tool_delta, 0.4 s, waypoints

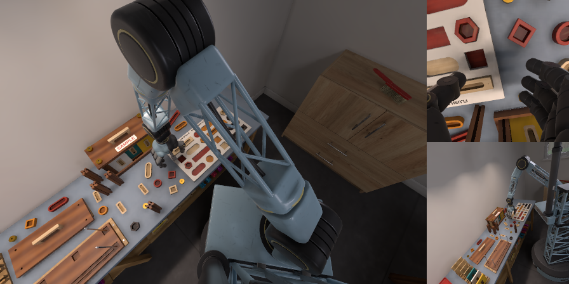R -223 862 396, -1 100 0, -86 0 -51, 89, tips 0 -64 176, 30 51 178, 0 49 178, -30 50 178. Base. Camera 1723, 0 87 48, 100 0 0

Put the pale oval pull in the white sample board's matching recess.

R505549502500500515472t500515500i500482500m500488500r500488500 B500500500
